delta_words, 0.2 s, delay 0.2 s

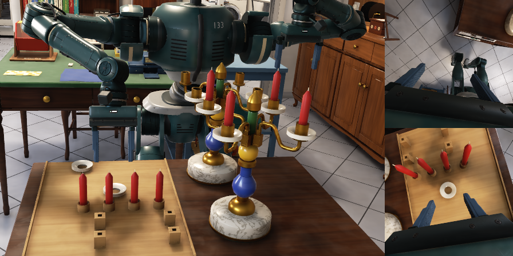R -158 458 960, 8 91 -42, -98 0 -17, 69. L 339 291 1342, 0 100 0, -98 0 -18, 110. Base. Camera 543, 2 36 93, 100 -7 0

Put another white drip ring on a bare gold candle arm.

R right 5 down 36 near 20 L right 0 B500500500
